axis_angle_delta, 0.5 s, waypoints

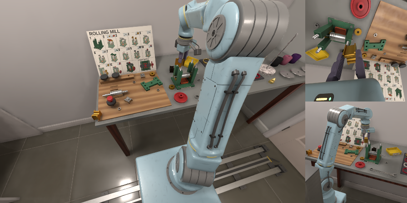R 517 -117 215, -1 0 -100, -46 89 1, 29. Base. Camera 14 166 556, 61 -16 -78, -25 -97 0

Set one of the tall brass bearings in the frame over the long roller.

position: 3.8 -11.0 -0.8; rotation: -0.02 0.00 -1.00 27.3; gripper: 0.1
